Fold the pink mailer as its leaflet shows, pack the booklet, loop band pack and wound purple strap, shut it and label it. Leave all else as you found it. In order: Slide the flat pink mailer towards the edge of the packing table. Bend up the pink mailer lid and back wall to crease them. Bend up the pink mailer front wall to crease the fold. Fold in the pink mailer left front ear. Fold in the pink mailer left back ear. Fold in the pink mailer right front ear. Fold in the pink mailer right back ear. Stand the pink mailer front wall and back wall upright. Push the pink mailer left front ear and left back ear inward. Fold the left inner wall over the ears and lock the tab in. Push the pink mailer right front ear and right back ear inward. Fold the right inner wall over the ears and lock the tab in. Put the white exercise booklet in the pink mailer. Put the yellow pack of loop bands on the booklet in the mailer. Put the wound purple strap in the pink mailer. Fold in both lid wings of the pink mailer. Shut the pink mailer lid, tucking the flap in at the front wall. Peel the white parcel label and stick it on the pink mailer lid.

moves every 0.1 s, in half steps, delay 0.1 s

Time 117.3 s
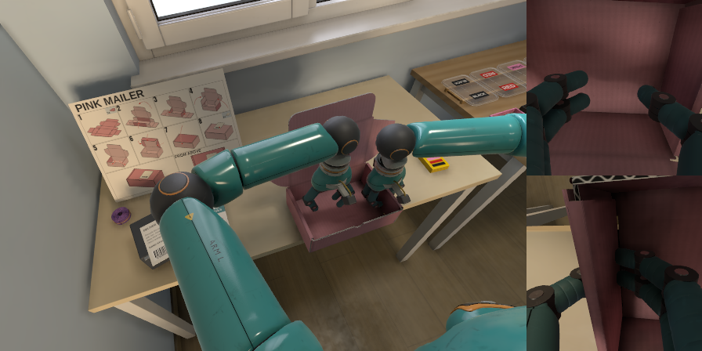C552 R570656351514599506406515470004t500486643i512507646m488508646e635591339 L531643342500600500405500469045t500531645i512468647m488469647e465582306

R517506536505506517500t500513495i500488495 L534454564502508492500t500510500i500491500m500490500e538476524
R521506547509506518500t500512496i500489495 L543472582502510490500i500491500
R524506554511508518500t500511496m500487494 L547486593502510488500
R524506556511510518500 L550494598505510487500t500503500
R524506554511510518500t500510496 L553496594504508489500
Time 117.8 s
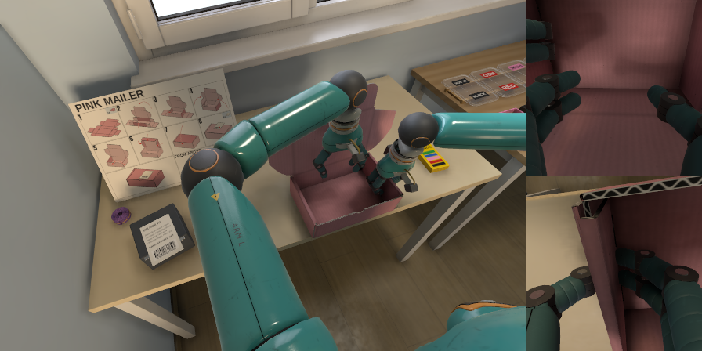C552 R573656362498599511403501475004t500487643i512507646m488509646e646591336 L542633362509600500403509476063t500541646i512461647m488460647e477577313

R522506545511508516500 L555500584504508491500
R516506534508506512500 L560504567504506493500
R511506525506504509500 L564508549503504495500
R507506516 L567512532
L564514519
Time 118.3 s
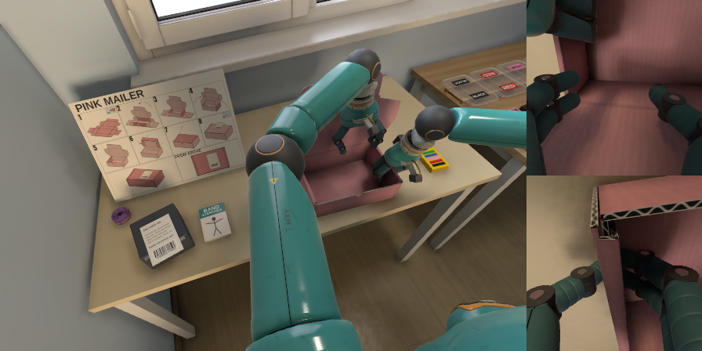C552 R577656371487597518402490480004t500487643i512507646m488509646e654592334 L558633380517599501403517482065t500542646i512460647m488460646e501578320

L539510510
L513504505
hold
hold
hold
hold
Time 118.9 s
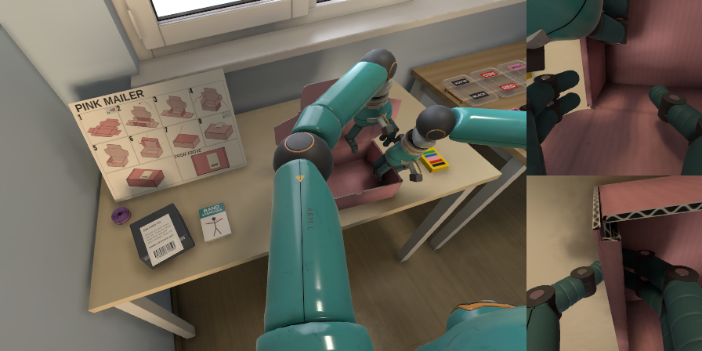C552 R577656372487597519402490480004t500487643i512507646m488509646e655592333 L565635382517599502403517482065t500542646i512460647m488460646e512578320

L500502498
L502502498
hold
Rt500509497i500490496
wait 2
L493514495500496498500
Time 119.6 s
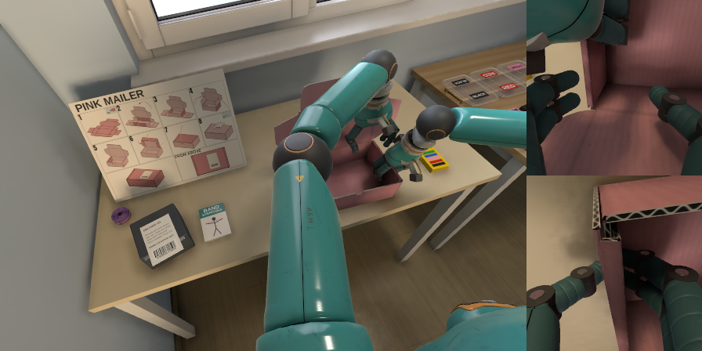C552 R577656372487597519402490480004t500487643i512507646m488509646e655592333 L566635382517599502403517482065t500542646i512460647m488460646e512578320

L486526489502492498500e461510500
L482532490502492500500e464512499
L489528494502494500500
L495526495
L496524499500498500500
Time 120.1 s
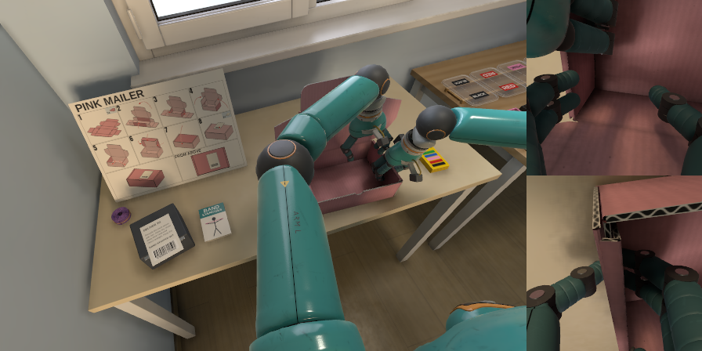C552 R577656372487597519402490480004t500487643i512507646m488509646e655592333 L563642380517598504404518477065t500542646i512460647m488460646e505581320

L496524499
Rt500507498i500492497m500490495 L498522500
Rt500502499i500497499m500496498 L498518500
Rt500499500i500501500m500501500 L500514502
Rt500498500i500502500m500502500 L500510502i500499500
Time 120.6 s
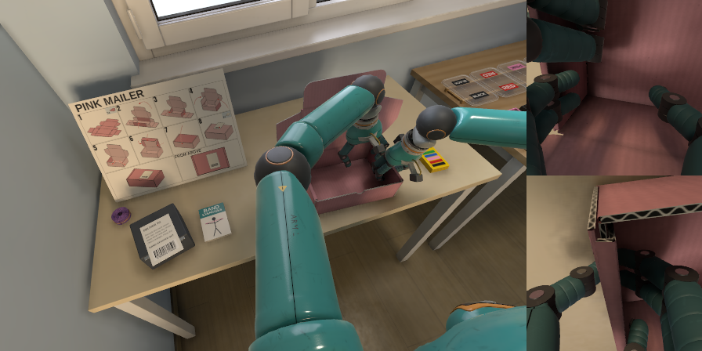C552 R577656372487597519402490480005t500486644i512508646m488509646e655592333 L562647379517598504404518477065t500542646i512460647m488460646e504584319

Rt500497500i500503500m500504500
Rt500497500i500503500
Rm500503500
hold
Ri500501500
Ri500505500m500504500
Rt500500501i500505500 Li500499499
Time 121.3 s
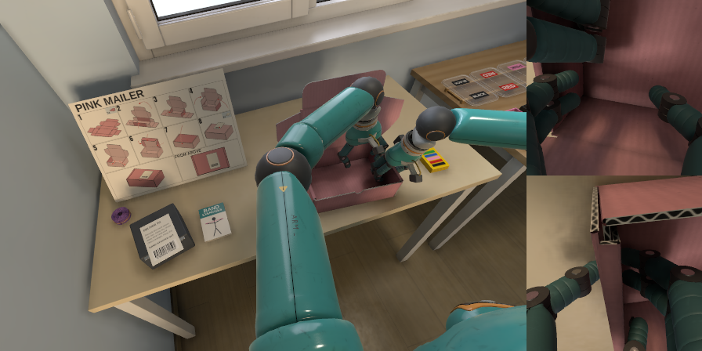C552 R577656372487597519402490481013t500482644i512512646m488514646e655593333 L562648380517598504404518477065t500542646i512460647m488460646e504585319

hold
Rt500501501i500503500
Rt500500501 Li500499500
R500498498 L502500498
hold
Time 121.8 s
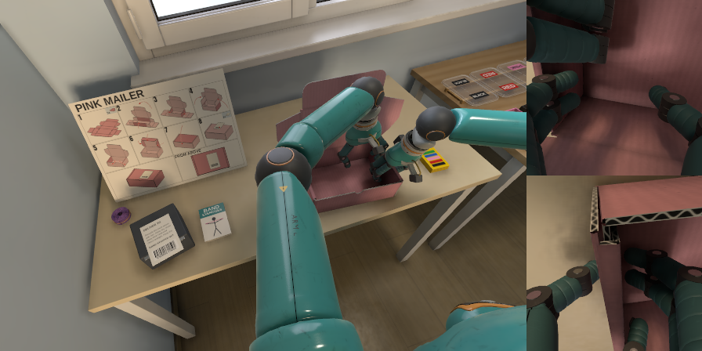C552 R577656372487597519402490481018t500482645i512517646m488517646e655593333 L562648379517598504404518477065t500542646i512459646m488460646e504585319

hold
Li500499501
hold
Li500500501
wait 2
Rt500501499
hold
Rt500505500i500497501m500496500 L498492500
Rt500499500 L496478499i500500499
Ri500496500m500496500 L498464502
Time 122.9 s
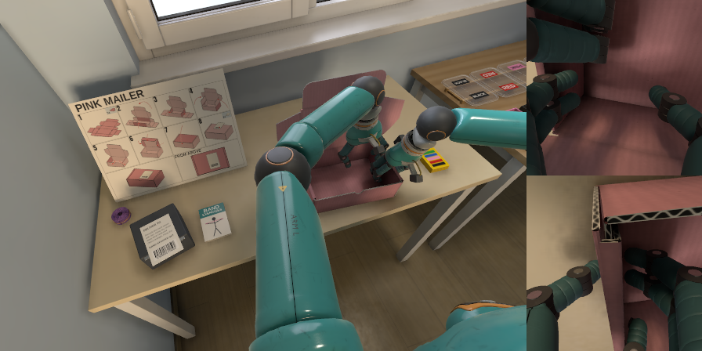C552 R577656371487597519402490481016t500483645i512517647m488516646e655593333 L562646379517598504404518477065t500542646i512459647m488460646e504585319

Rt500497500i500495500m500496500 L504462503
Ri500495500m500496500 L512466502
Ri500495500m500496500 L516472501
Ri500495500m500495500 L514478503
Ri500495500m500495500 L510488502
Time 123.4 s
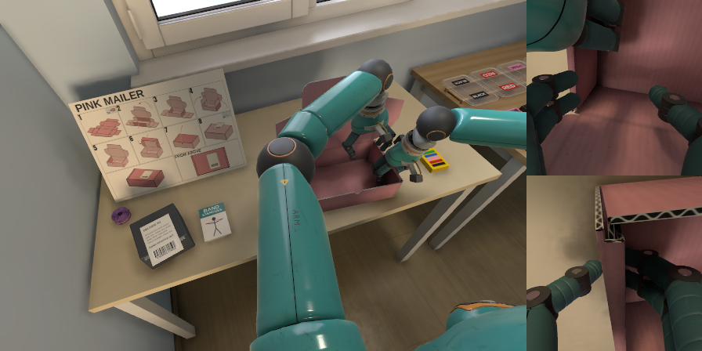C552 R577656371487597519402490481012t500481645i512510647m488510646e655593333 L564637380517598504404518477065t500542646i512459646m488460646e505580320

Ri500495500m500495500 L506496501
Rt500501499i500499499m500499499 L504498501
Rt500509497i500494497m500495497
Rt500517493i500489494m500490494
Rt500520491i500486492m500486493
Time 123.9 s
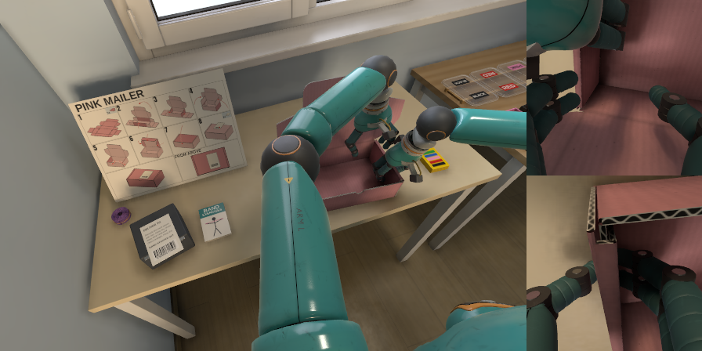C552 R577656371487597519402490481006t500483644i512505646m488506646e655593333 L565636380517598504404517477065t500542646i512459646m488460646e507579320

Rt500518492i500486493
hold
hold
Rt500510497i500492497m500492497 L457492481499500506500t500495500i500508500m500505500
Rt500501500i500499500m500499500 L414486462496502511500i500510500e411484488
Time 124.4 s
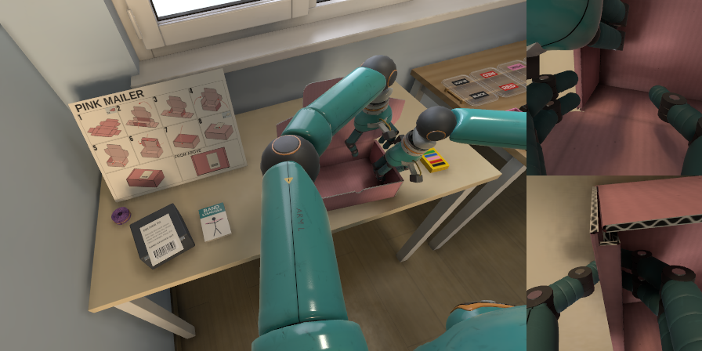C552 R577656371487597519402490481004t500484644i512505645m488506645e655593333 L564636380516599504404517477065t500541646i512459646m488460646e507579320

R500494500498500500500t500499500i500501500m500501500 L393482454495504513500t500495500i500505500m500505500
R500486498496498499500t500500499i500499499m500500499 L395484453495504513500t500495500i500505500m500505500
R500474498493498496500t500500499i500501499m500501499 L399486453495502513500t500495500m500505500
R500460500489498496500t500498499i500502499m500502499 L401486456496502511500t500504500i500494500m500496500
R498442500484498497500t500488500i500518500m500517500 L402490460498500510500t500515500i500484500m500486500
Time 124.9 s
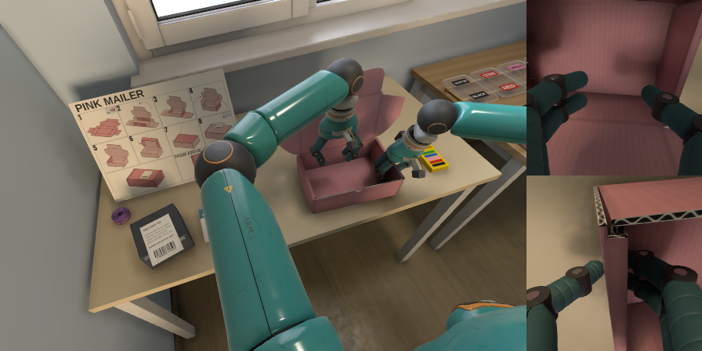C552 R577652371488598515402491480008t500482644i512507646m488508645e654591334 L536632368505600501402505479049t500534646i512468646m488467647e482576315

R500432500482498496500t500480501i500526500m500524501 L403498462498500508500t500519500i500480500m500481500e426488461
R500436502482498498500t500485501i500520501m500519501 L409504468497498504500i500486500m500486500e431490458
R500446502484498501500t500494501 L410510470498496502500
R500466502490500500500t500502500 L413514475
R500478502494500499500 L413514475500496502500
